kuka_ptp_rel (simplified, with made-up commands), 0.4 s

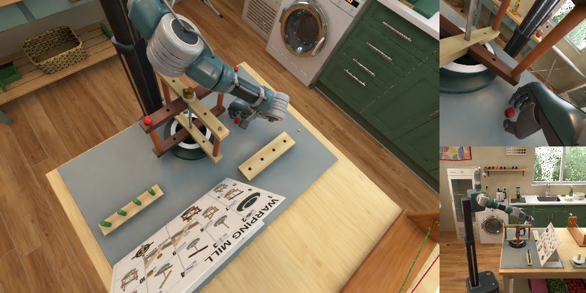R joints 68 24 -105 48 118 -84 -138, 508 -156 28, 1 0 -100, -91 42 -1, 33, tips 15 23 124, 21 71 125, 4 71 125, -12 72 122, -28 74 109. Torso joints 900. Base. Camera 584 -604 726, -11 41 -91, 89 44 9

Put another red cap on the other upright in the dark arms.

PTP_REL {A1 -0.23, A2 -0.17, A3 0.05, A4 -0.27, A5 -0.07, A6 0.10, A7 -0.12}
GRIP(27.7)
SET_thumb({thumb_x -0.1, thumb_y 5.2, thumb_z 0.0})
SET_index({index_x 0.0, index_y -2.5, index_z 0.0})
SET_middle({middle_x 0.0, middle_y -4.1, middle_z 0.0})
SET_ring({ring_x 0.0, ring_y -5.1, ring_z 0.0})
SET_little({little_x 0.8, little_y -3.8, little_z 0.1})
